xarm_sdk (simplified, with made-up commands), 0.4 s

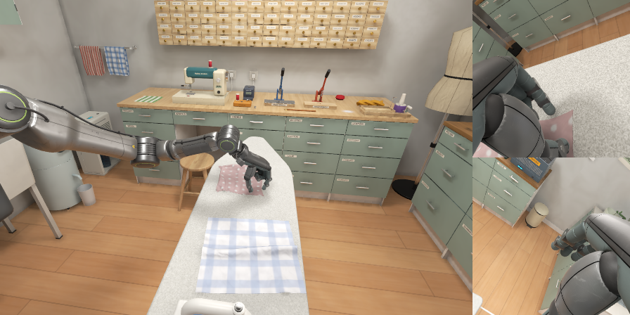R 708 45 1568, 0 0 -100, 100 0 0, 114, tips 18 -13 147, 25 124 148, 5 125 149, -15 125 145, -33 123 122. L 669 614 905, 0 0 -100, -90 -43 0, 22, tips 18 -28 148, 18 -84 149, 7 -52 88, -12 -48 79, -25 -46 71. Camera 686 -169 1469, -11 87 -48, 99 14 1
right.set_servo_cartesian([708.4, 45.2, 1567.5, -179.9, 0.1, 90.1])
right.set_gripper_position(850)
right.move_thumb(17.7, -12.6, 147.0)
right.move_index(25.1, 124.1, 148.4)
right.move_middle(4.7, 124.6, 149.1)
right.move_ring(-14.9, 125.1, 144.7)
right.move_little(-33.4, 122.9, 122.4)
left.set_servo_cartesian([669.4, 614.1, 905.3, 179.8, 0.1, -64.7])
left.set_gripper_position(163)
left.move_thumb(17.7, -28.3, 147.9)
left.move_index(17.9, -83.5, 149.3)
left.move_middle(7.2, -52.3, 88.5)
left.move_ring(-11.6, -47.7, 78.7)
left.move_little(-25.1, -46.4, 70.9)

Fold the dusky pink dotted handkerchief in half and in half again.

right.set_servo_cartesian([708.7, 45.0, 1567.2, -180.0, 0.1, 90.1])
left.set_servo_cartesian([669.1, 613.7, 895.4, 179.7, 0.0, -64.7])
left.set_gripper_position(164)
left.move_thumb(17.7, -28.1, 147.9)
left.move_index(17.7, -83.8, 149.3)
left.move_middle(7.1, -52.2, 88.4)
left.move_ring(-11.8, -48.2, 78.7)
left.move_little(-24.9, -46.5, 71.0)
